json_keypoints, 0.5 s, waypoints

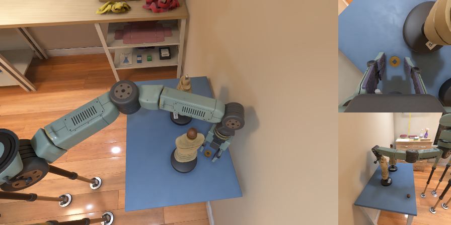R 808 -207 814, -20 -10 -97, -47 88 0, 49. Base. Camera 545 -306 1518, 25 44 -86, 87 -48 1
{"arm": {"points": [832.0, -194.9, 931.2, 823.8, -237.7, 814.2, 791.4, -177.1, 814.5]}, "base": [0.0, 0.0, 0.000]}

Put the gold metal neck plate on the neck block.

{"arm": {"points": [832.3, -194.2, 920.5, 818.4, -226.0, 803.5, 797.8, -187.5, 803.7]}, "base": [0.2, 0.1, 0.000]}
